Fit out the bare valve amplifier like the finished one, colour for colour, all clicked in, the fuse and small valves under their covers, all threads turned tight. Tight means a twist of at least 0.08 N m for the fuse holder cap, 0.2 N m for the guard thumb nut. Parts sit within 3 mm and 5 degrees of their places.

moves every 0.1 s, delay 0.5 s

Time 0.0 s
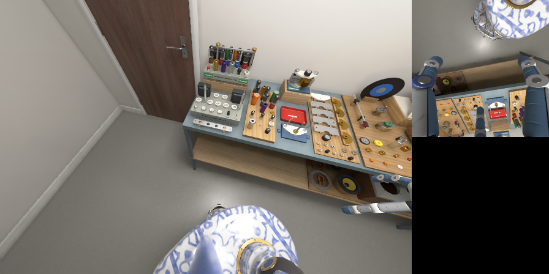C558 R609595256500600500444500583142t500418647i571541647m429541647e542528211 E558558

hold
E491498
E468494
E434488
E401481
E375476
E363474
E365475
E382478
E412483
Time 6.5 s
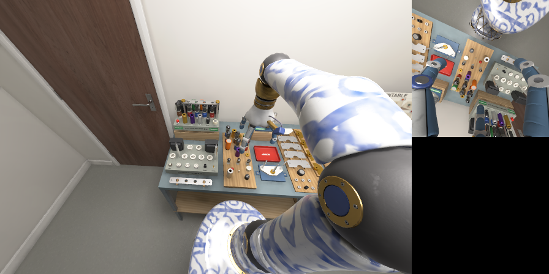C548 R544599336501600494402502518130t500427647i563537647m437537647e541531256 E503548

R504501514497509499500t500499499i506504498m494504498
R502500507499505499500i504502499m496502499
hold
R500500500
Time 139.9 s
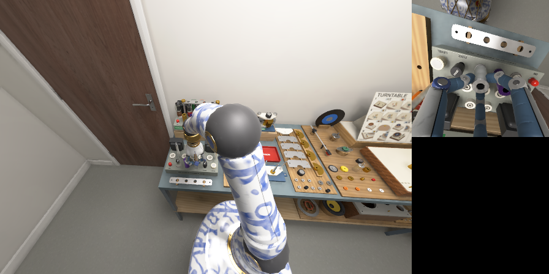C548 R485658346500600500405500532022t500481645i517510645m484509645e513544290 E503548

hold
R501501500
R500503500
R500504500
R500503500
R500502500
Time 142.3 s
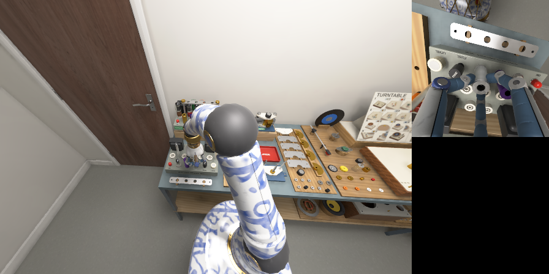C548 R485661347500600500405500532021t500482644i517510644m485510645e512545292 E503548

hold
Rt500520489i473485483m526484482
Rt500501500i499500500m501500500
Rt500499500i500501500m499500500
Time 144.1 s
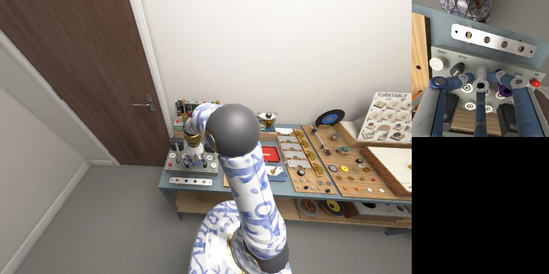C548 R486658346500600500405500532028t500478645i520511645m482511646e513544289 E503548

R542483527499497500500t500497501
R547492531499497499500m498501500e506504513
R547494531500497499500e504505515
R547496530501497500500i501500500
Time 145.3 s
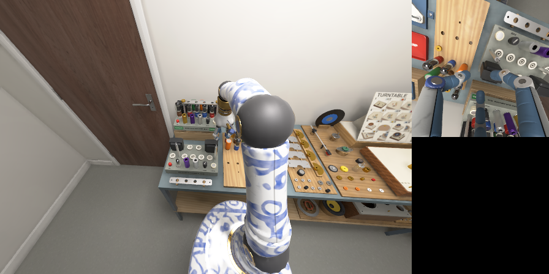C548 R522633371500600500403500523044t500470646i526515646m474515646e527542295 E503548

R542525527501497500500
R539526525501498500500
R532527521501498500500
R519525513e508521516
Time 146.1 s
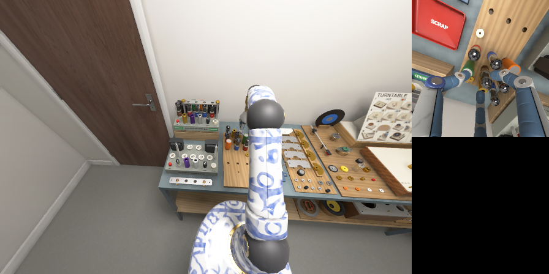C548 R558650395500600499401500515044t500470646i526515646m474515646e540562321 E503548

R500500500
hold
hold
R499507501
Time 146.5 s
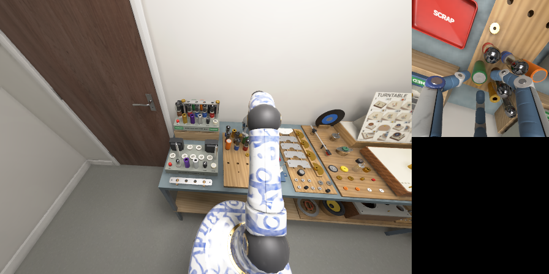C548 R564659399500600500401500514044t500470646i526515646m474515646e543569326 E503548

R499514502
R500517502
R500515501
R500509500
hold
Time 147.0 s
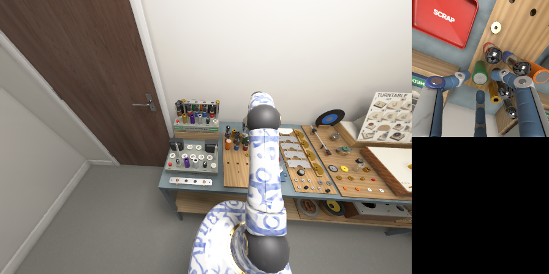C548 R564659399500600500401500514044t500470646i526515646m474515646e543569326 E503548

hold
hold
Rt500505500i496498500m504498500
hold
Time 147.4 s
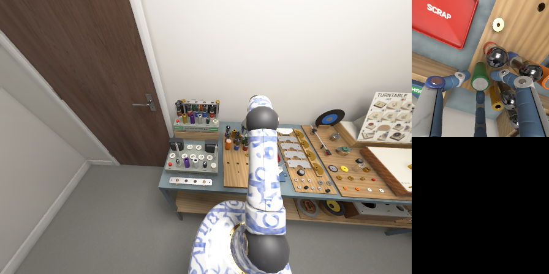C548 R564666400500600500401500514044t500470646i526515646m474515646e543572328 E503548

hold
Rt500505500i496498500m504498500
Rt500505500m504498500
Rt500505500i496498500m504498500
Rt500505498i494497498m505496498
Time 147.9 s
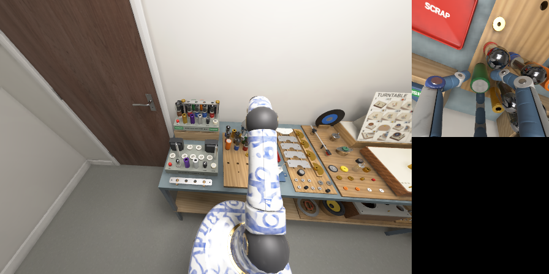C548 R564666400500600500401500514043t500471646i525514646m474515646e543572328 E503548

Rt500515493i481488490m519488490
Rt500525486i469482479m531482479
Rt500528483i466480474m534480474
Ri467481475m533481475
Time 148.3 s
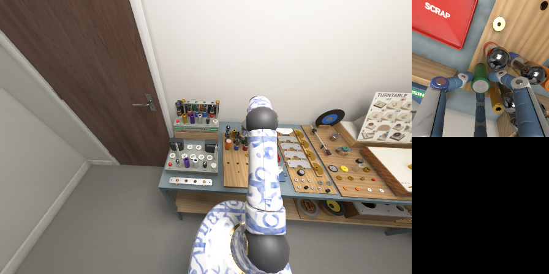C548 R564666400500600500401500514033t500477647i521512646m479513646e543572328 E503548

hold
Rt500526485
hold
hold
R500489500
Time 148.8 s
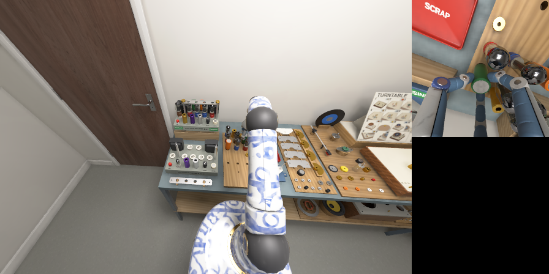C548 R564667400500600500401500514028t500479646i520511646m481512646e543572328 E503548

R500477500
R500465500
R500458500
R498452499
R494450498
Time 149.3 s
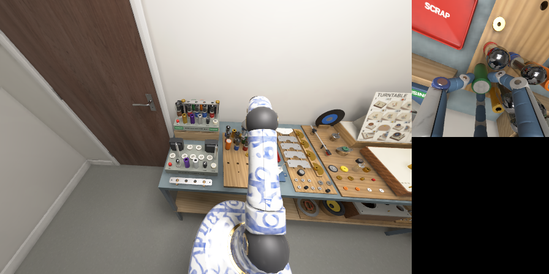C548 R564667400500600500401500514028t500480645i520511646m481512646e543572328 E503548

R483454496
R471460494499501500500
R460471491
R454480490500502500500e476486486
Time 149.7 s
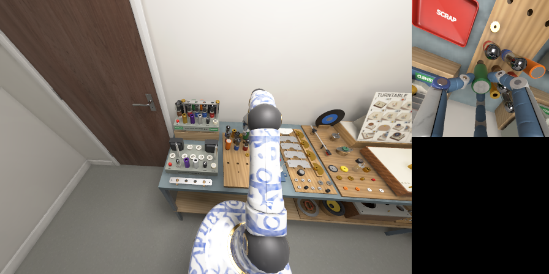C548 R564653400500600501401500514028t500480645i520511646m481512646e543567325 E503548

R451485489e475487486
R450487489
R450490489500501501500
R449493489500502501500
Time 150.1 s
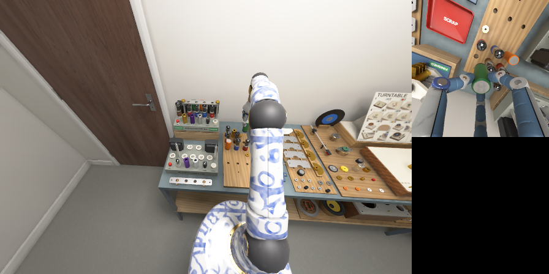C548 R555633398500600500401500515028t500480645i520511646m481512646e538559318 E503548

R448497489
R448501489499501500500
R449506488499501500500
R450509489500502500500
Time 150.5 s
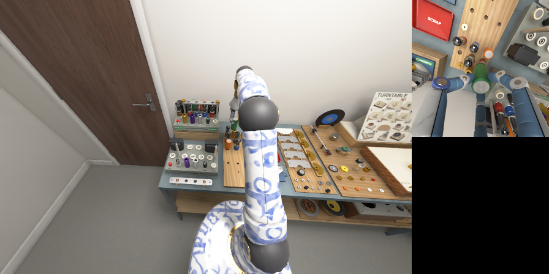C548 R537627393501600500401501517028t500480645i520511646m481512646e531554313 E503548

R450512489
R451515489500501501500
R452518489500501501500e477507498
R453518490i466481475
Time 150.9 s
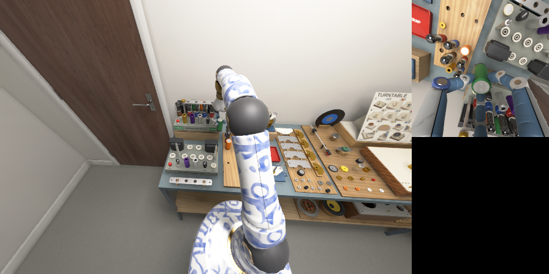C548 R515626388500600500402500519028t500480645i520511646m481512646e523552308 E503548

R457519490500501500500
R464520492
R478521495500501501500
R489519498
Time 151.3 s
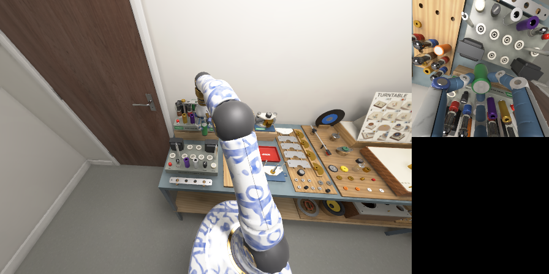C548 R492632382500600500402500521028t500480645i520511646m481512646e512554305 E503548

R497512499
hold
R500501500
hold
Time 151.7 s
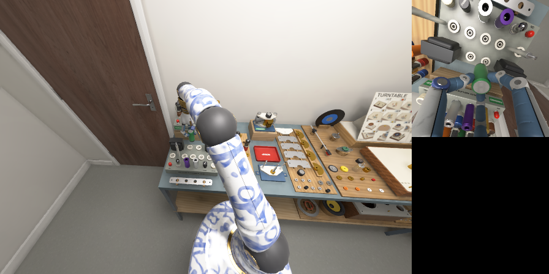C548 R476639379501600500403501522028t500480645i519512646m481512646e506557306 E503548

hold
hold
R502507498
R503515497
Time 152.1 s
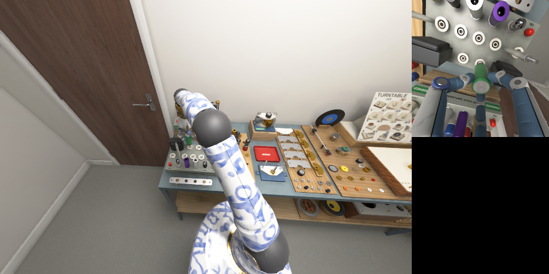C548 R473645378500600500403500523028t500480645i519512646m481512646e504559306 E503548

R502513498
R501508501
R500505502
R500504502
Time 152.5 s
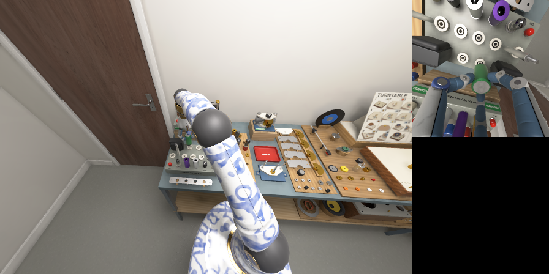C548 R473645378500600500403500523028t500480645i519512646m481512646e504559306 E503548

R500505501t500525486i466482475m533481475
R500507500
hold
hold
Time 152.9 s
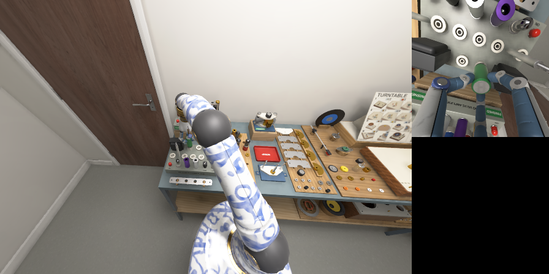C548 R474651378500600500403500523028t500480645i519512646m481512646e504560307 E503548

hold
R500500500
R500494500
R500493500
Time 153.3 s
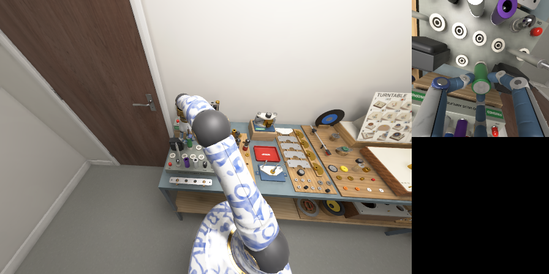C548 R474651378500600500403500523028t500480645i519512645m481512645e504561308 E503548

R500494499
hold
R500499500
hold
hold
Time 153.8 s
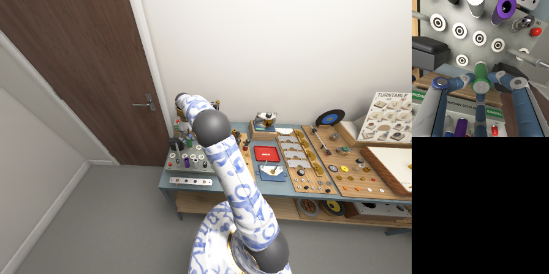C548 R474649378500600500403500523028t500480645i519512645m481512646e504560307 E503548

R500500499
R501501498
R501502499
R500504501
R499505502
R499505502
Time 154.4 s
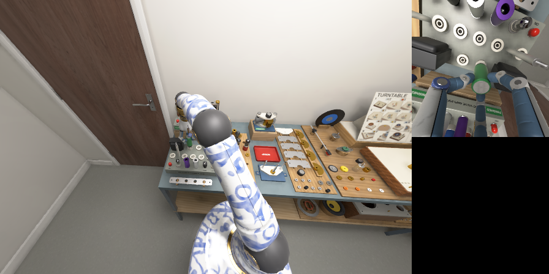C548 R474649378500600500403500523028t500480645i519512645m481512646e504560307 E503548

R500504501
R500504500
hold
R500501500
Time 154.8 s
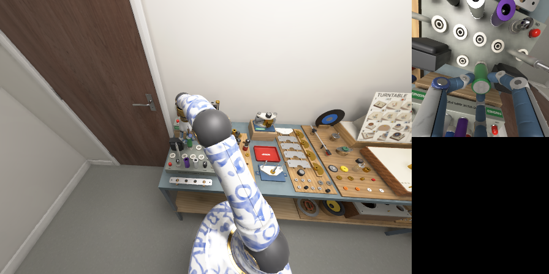C548 R474650378500600500403500523028t500480645i519512645m481512646e504560307 E503548

hold
hold
R501505499t500524487m534482475
R501510499
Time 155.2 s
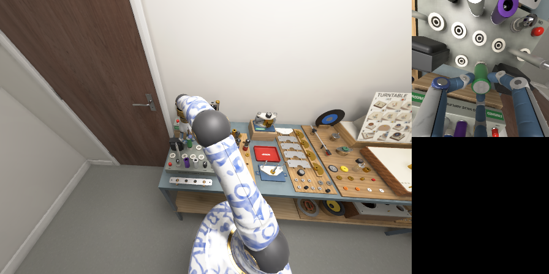C548 R474652378500600500403500523028t500480645i519512645m481512646e504561308 E503548

R501513499
R500515499
R500516500t500526485i467481477m532480477
R500515500
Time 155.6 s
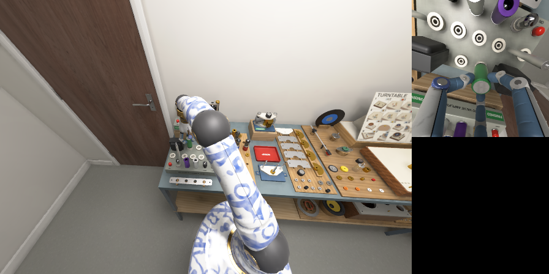C548 R474653378500600500403500523028t500480645i519512645m481512646e504561308 E503548

hold
hold
R500509500
R500504500
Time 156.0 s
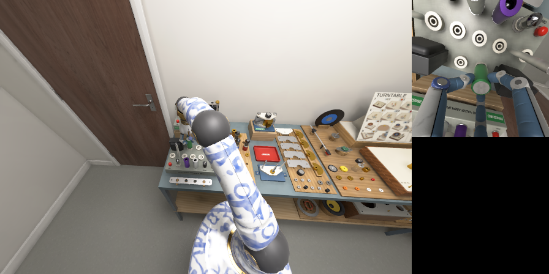C548 R473654379499600501403499523027t500480645i519512645m481512645e503562309 E503548

R500500500
R500497500
R500496500
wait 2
R501497499t500514494i482489491m518489491
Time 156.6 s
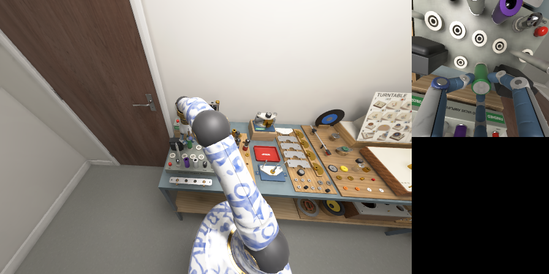C548 R474654378499600500403499523027t500480645i519512645m481512645e504561309 E503548

Rt500501500i499500500m501500500
Rt500499500i501500500m499500500
Rt500499499i501501499m499500499
R500499500t500498499i501500499m499500499
Ri501501499
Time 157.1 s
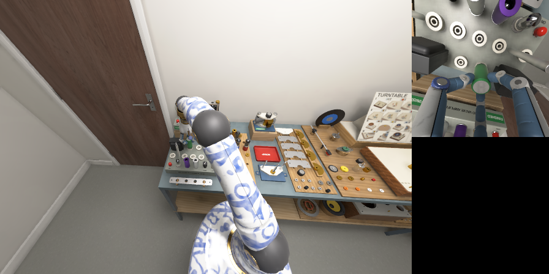C548 R474654378500600500403500523028t500480645i520512645m481512645e504561308 E503548

Rt500498500m499501500
hold
hold
Rt500498501i501500501
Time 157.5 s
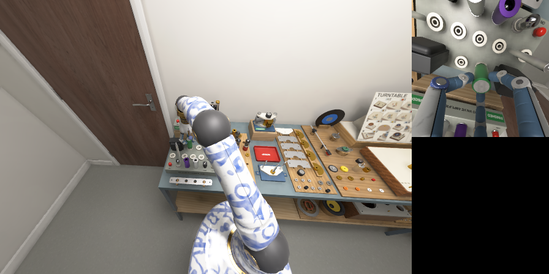C548 R474653378500600500403500523033t500478645i522513646m478513646e504561308 E503548

Rt500497501m499500501
Rt500497501i502500501
Rm498500501
R500494500t500498500
R500483500e499496495
R503475501500501500500t500500501i500500501m501500500
R508474502500504500500m501500500
R520480507500509500500t500501500i499500500
R533488512500514500500
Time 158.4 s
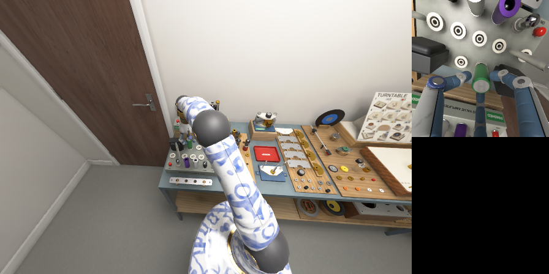C548 R474652378500600500403500523040t500472646i524514646m476514647e504561308 E503548

R542494515500517500500
R545497516500519500500
R544498516500520500500
R543500516500519499500
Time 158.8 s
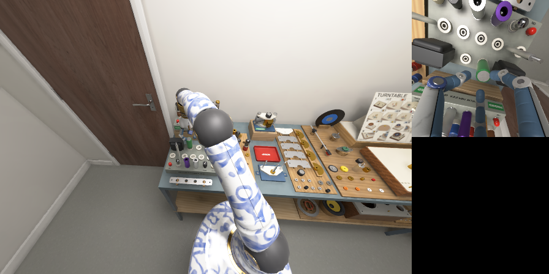C548 R476643379500600500404500527040t500472647i525514647m476514647e505559306 E503548

R544504516500519499500
R544508515500519500500
R545510516500519500500
R544513516500519500500e511513516
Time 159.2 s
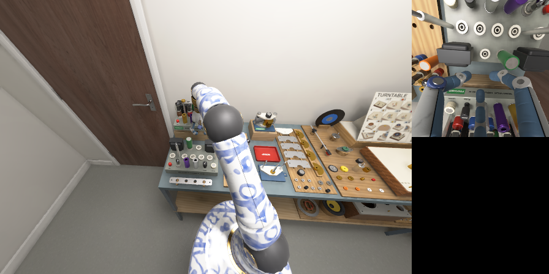C548 R493641385499600500414499550039t500473646i524514646m476514647e511557308 E503548

R543516516500519500500
R542517515501519500500
R537516512501516500500
R525515508500511499500
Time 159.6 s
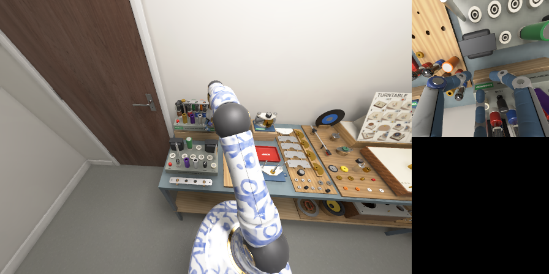C548 R514644393500600500434500575039t500473646i524514646m476514647e518560315 E503548

R512512505500506499500
R505507502
hold
hold
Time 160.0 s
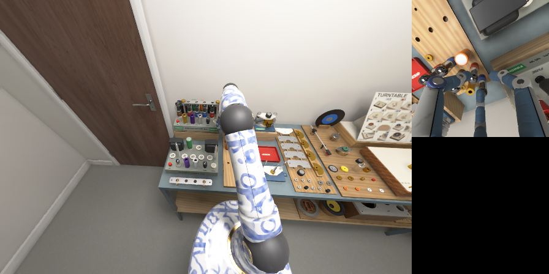C548 R531651400500600500456500590039t500473646i524514646m476514647e523567322 E503548

hold
hold
R500500500
hold
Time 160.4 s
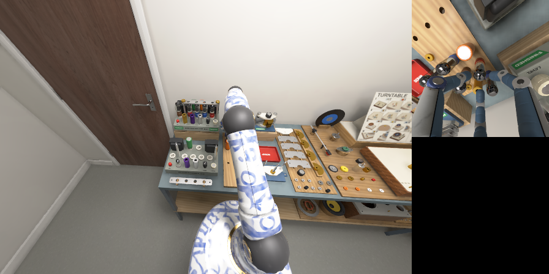C548 R535654401500600500461500592039t500473646i524514646m476514647e525569324 E503548

hold
R501509500
R502517499
R501521500
R500519500
R500511500
hold
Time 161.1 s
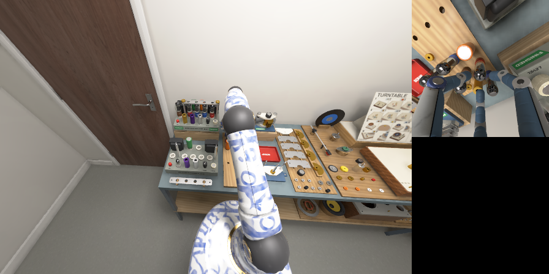C548 R535654401500600500461500592039t500473646i524514646m476514647e525569324 E503548

R500500499
hold
Rt500502500i498499500m503499500
Rt500504500i496498500m504497500
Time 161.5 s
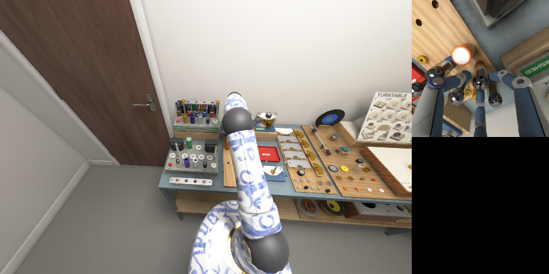C548 R535663401500600500461501592039t500473646i524514646m476514647e524572326 E503548

Rt500504500m504497500
Rt500505500i496498500m504497500
Rt500504500i496497500m505498500
Rt500504500i496497500m505498500
Rt500502500i499499500m505497500
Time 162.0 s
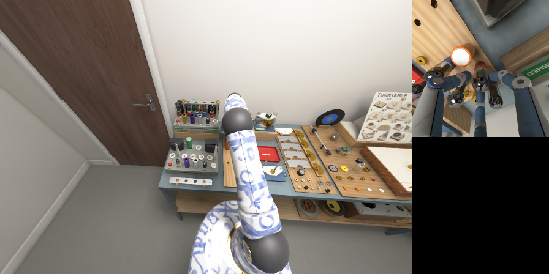C548 R535663401500600500461500592038t500473646i523514646m477514647e524572326 E503548

Rt500505498i493496497m507496497
Rt500517492i479488488m520488487
Rt500525486i469482478m530482477
Rt500521489i475486483m524486483
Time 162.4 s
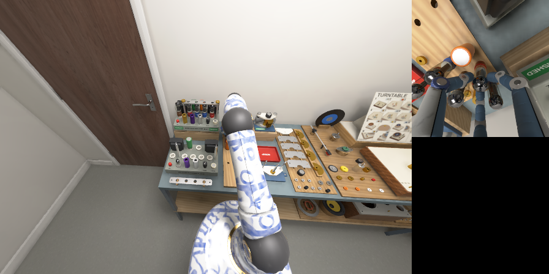C548 R535663401500600500461500592028t500478646i519511647m481510647e524572326 E503548

Ri475486484m523486484
hold
Ri475485483m524485483
hold
